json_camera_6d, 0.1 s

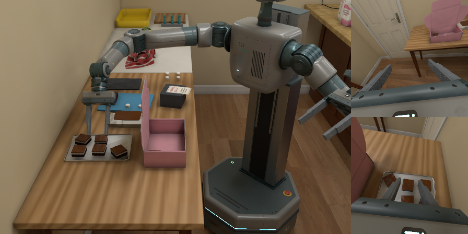R -315 62 1470, 0 99 -17, -100 0 2, 60. L 471 36 1237, -80 60 -1, -28 -35 90, 128. Base. Camera 1708, -1 -86 -51
{"right": {"position": [-0.315, 0.062, 1.470], "rotation": [-0.015, -0.167, -0.986, -1.000, -0.001, 0.016], "gripper": 0.060}, "left": {"position": [0.471, 0.036, 1.237], "rotation": [-0.531, -0.722, -0.444, -0.276, -0.348, 0.896], "gripper": 0.128}, "base": [0.000, 0.000, 0.000]}

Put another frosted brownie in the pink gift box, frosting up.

{"right": {"position": [-0.315, 0.079, 1.475], "rotation": [-0.016, -0.167, -0.986, -1.000, -0.002, 0.016], "gripper": 0.060}, "left": {"position": [0.471, 0.036, 1.237], "rotation": [-0.531, -0.722, -0.443, -0.276, -0.347, 0.896], "gripper": 0.128}, "base": [0.000, 0.000, 0.000]}
